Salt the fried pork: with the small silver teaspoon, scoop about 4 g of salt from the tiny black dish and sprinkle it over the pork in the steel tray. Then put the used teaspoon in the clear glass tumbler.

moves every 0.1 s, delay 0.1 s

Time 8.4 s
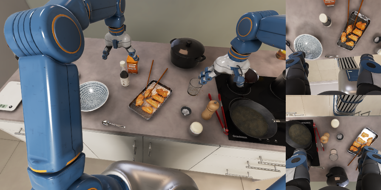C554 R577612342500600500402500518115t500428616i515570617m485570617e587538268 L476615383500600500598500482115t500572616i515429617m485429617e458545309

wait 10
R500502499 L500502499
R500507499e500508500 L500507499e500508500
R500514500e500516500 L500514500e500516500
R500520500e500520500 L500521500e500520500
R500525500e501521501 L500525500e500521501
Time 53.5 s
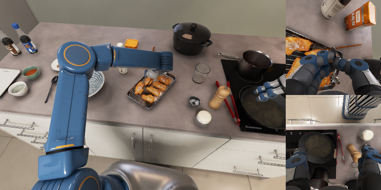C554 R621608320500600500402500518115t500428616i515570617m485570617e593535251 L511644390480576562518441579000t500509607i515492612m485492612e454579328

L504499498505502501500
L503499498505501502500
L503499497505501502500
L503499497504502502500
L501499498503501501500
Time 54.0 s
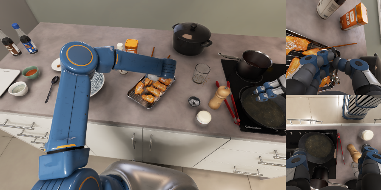C554 R621609320500600500402500518115t500428616i515570617m485570617e593535251 L513644389480569570523434572000t500509607i515492612m485492612e456579329

L500499499
hold
hold
hold
L502495501501503502500
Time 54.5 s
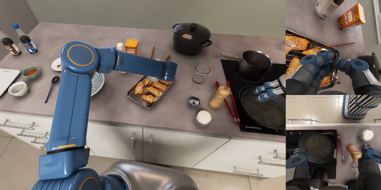C554 R621609320500600500402500518115t500428616i515570617m485570617e593535251 L514643388480567571524433570000t500510607i515492612m485492612e456579329

L504488502502505505500
L510479504504509508500
L516471506506513511500e509488496
L523466509508517515500e514487495
L531465510509520518500e519486494
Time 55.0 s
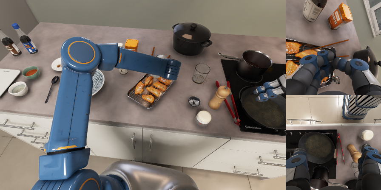C554 R621609320500600500402500518115t500428616i515570617m485570617e593535251 L518635390482560578541433561000t500510607i515492612m485492612e459574327

L539470509510522520500e524490495
L545477508510523520500e526496497
L548485507510522520500e528500497
L549489505510522519500e528502497
L550492503509522519500e527504497
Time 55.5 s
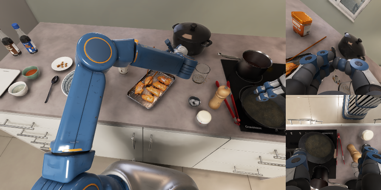C554 R621608320500600500402500518115t500428616i515570617m485570617e593535251 L540620395499540591582449524000t500510607i515492612m485492612e472570325

L550493502510522519500e526505496
L551495501510522519500
L551496500510522520500e530498489
L550496497510524520500e533492484
L547496495510524520500e532490481
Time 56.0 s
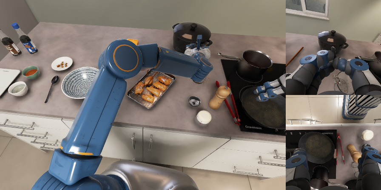C554 R621608320500600500402500518115t500428616i515570617m485570617e593535251 L568617397525527593596483479000t500510607i515492612m485492612e488571321

L539498495509521519500e528493482
L531499495507518516500e522495485
L520501496505513511500e514498490
L511500497503507506500e508499494
L504500498501503502500e503499497
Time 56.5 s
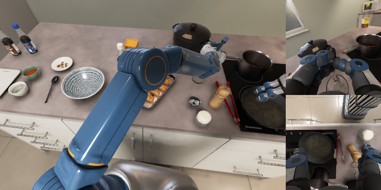C554 R621608320500600500402500518115t500428616i515570617m485570617e593535251 L588616394549526583582519446000t500510607i515492612m485492612e502568313

hold
hold
hold
hold
L500505500
L501512500e505505499
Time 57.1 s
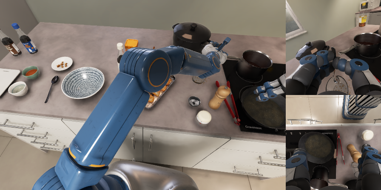C554 R621608320500600500402500518115t500428616i515570617m485570617e593535251 L589616394551526582580521444000t500510607i515492612m485492612e503568312

L501521500e509510499
L501528500e507516503
L500532500e505520506
L500532500500500500500e504521506
L500528499e503519505
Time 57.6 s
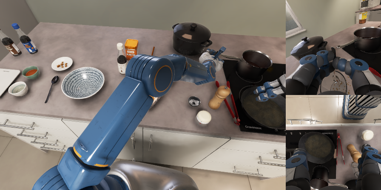C554 R621609320500600500402500518115t500428616i515570617m485570617e593535251 L590629394551526582580521444000t500510607i515492612m485492612e506575313

L500521499e501515504
L500514500
L499509500
L499504499
hold
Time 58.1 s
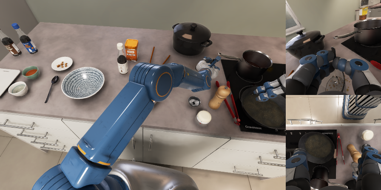C554 R621608320500600500402500518115t500428616i515570617m485570617e593535251 L590639394551526582580521444000t500510607i515492612m485492612e508583315

hold
L500500500
Lt500497498i500506495m500506494
Lt500499499i500502498m500502498
Lt500501500i500499500m500499500
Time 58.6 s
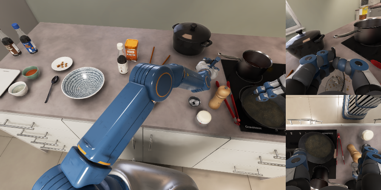C554 R621608320500600500402500518115t500428616i515570617m485570617e593535251 L590640394551526582580521444000t500509607i515492612m485492612e508583315

Lt500502500i500499501m500499501
Lt500503500i500498501m500498501
Lt500503500i500496499m500496499
Lt500509500i500490499m500490499
Lt500512501i500487499m500486498
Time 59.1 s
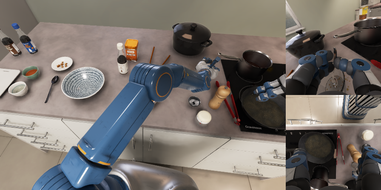C554 R621608320500600500402500518115t500428616i515570617m485570617e593535251 L590640394551526582580521444000t500512607i515490612m485490612e508583315

Lt500518501i500484498m500483499
Lt500518501i500480500m500479500
Lt500517503i500484501m500483501
Lt500511502i500486501m500487501
hold
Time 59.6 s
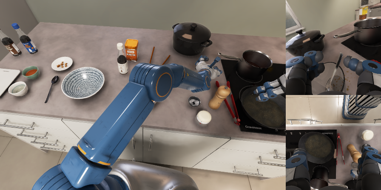C554 R621608320500600500402500518115t500428616i515570617m485570617e593535251 L590640394551526582580521444044t500534609i515469611m485468611e508583315

Li500495500
hold
Lt500501500
L500499499
L500498499
L500497499
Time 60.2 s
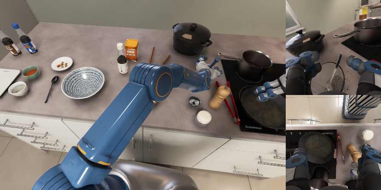C554 R621608320500600500402500518115t500428616i515570617m485570617e593535251 L590640394551526582580521444054t500539610i515462611m485462611e508583315

L498496497
L495492493
L492484488
L490475484
L489466482
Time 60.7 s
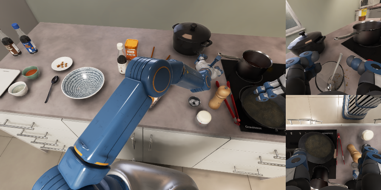C554 R621608320500600500402500518115t500428616i515570617m485570617e593535251 L587634390551526582580521444054t500539610i515462611m485462611e505577314

L489461481
L490461482e484464488
L490466485e485470489
L493475490e490479490
L497485493e494488493
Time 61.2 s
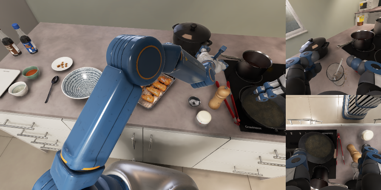C554 R621609320500600500402500518115t500428616i515570617m485570617e593535251 L581615381551526582580521444054t500539610i515462611m485462611e498558309

L499494497
hold
L500499500
hold
hold
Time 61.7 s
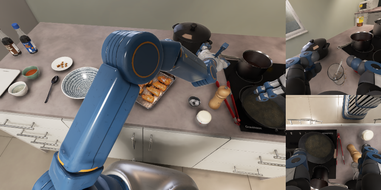C554 R621608320500600500402500518115t500428616i515570617m485570617e593535251 L581612380551526582580521444054t500539610i515462611m485462611e496554307

hold
hold
hold
hold
hold
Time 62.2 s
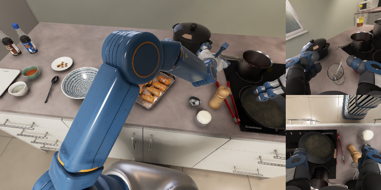C554 R621608320500600500402500518115t500428616i515570617m485570617e593535251 L581612380551526582580521444054t500539610i515462611m485462611e496554307

done
